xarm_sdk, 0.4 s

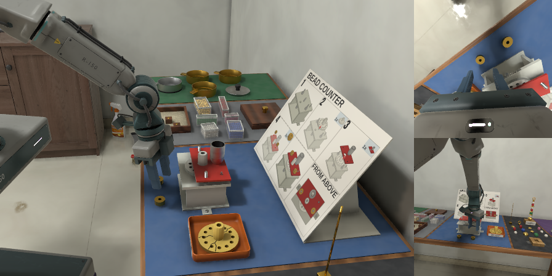R 607 -72 84, 15 3 -99, 24 97 6, 45. Camera 799 -837 636, -9 87 -49, 99 12 2
arm.set_servo_cartesian([606.9, -71.5, 84.3, 176.5, 7.8, 165.8])
arm.set_gripper_position(348)

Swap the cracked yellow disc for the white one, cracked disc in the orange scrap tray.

arm.set_servo_cartesian([601.4, -73.8, 52.8, 179.9, 0.3, 194.4])
